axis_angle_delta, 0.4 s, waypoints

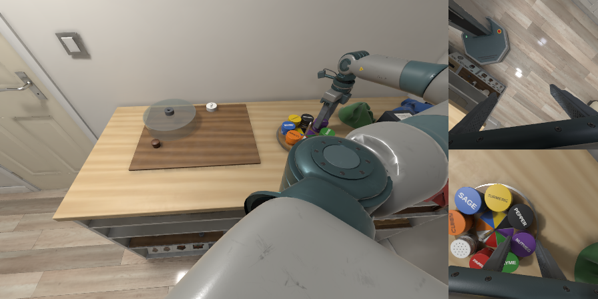R 147 -811 66, 0 0 -100, -23 -97 0, 56. L 379 422 273, 0 0 -100, 0 100 0, 128. Base. Head -51 49. Camera 101 -61 570, 42 -51 -75, -77 -64 0

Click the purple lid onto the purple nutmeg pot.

right position: 0.0 0.0 -0.8; gripper: 7.4
left position: 0.0 0.0 0.0; rotation: -0.70 -0.71 0.05 0.1
base: 0.0 0.0 0.0
